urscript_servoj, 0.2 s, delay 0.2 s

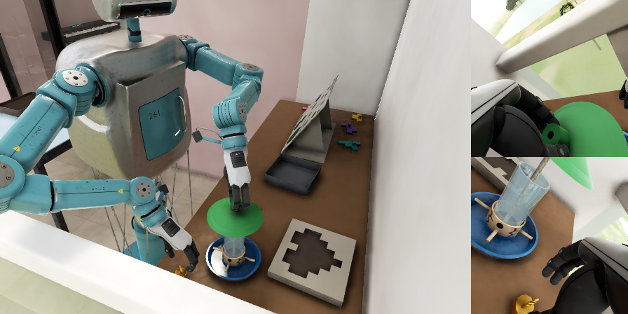R joints 63 71 -97 128 18 -60 85, 395 -291 70, 0 0 -100, 100 -6 0, 49, tips 15 15 124, 24 79 125, 6 79 125. L joints 88 -8 -86 71 59 -63 40, 495 -178 229, 0 0 -100, -73 68 0, 22, tips 15 -28 124, 21 -65 126, 4 -64 125. Torso joints 351. Base. Camera 767 -711 757, -38 74 -55, 88 47 3
servoj([1.1045, 1.2413, -1.6844, 2.2361, 0.3071, -1.0419, 1.4897]) # right
rq_move(125) # right
set_thumb([0.015, 0.015, 0.124]) # right
set_index([0.024, 0.079, 0.125]) # right
set_middle([0.006, 0.079, 0.125]) # right
servoj([1.5376, -0.1338, -1.4931, 1.2472, 1.0214, -1.1052, 0.7066]) # left
rq_move(198) # left
set_thumb([0.015, -0.028, 0.124]) # left
set_index([0.021, -0.065, 0.126]) # left
set_middle([0.004, -0.064, 0.125]) # left
set_torso([0.351])
set_base([0.000, 0.000, 0.0000])

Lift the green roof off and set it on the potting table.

servoj([1.3279, 1.2028, -1.6046, 2.2158, 0.6627, -1.0422, 1.1678]) # right
rq_move(71) # right
set_thumb([0.015, 0.004, 0.124]) # right
set_index([0.024, 0.089, 0.125]) # right
set_middle([0.006, 0.089, 0.125]) # right
servoj([1.6415, 0.0141, -1.4817, 1.4834, 1.1033, -1.1778, 0.7845]) # left
rq_move(237) # left
set_thumb([0.017, -0.044, 0.120]) # left
set_index([0.020, -0.052, 0.122]) # left
set_middle([0.004, -0.060, 0.123]) # left
set_base([0.000, 0.000, -0.0002])
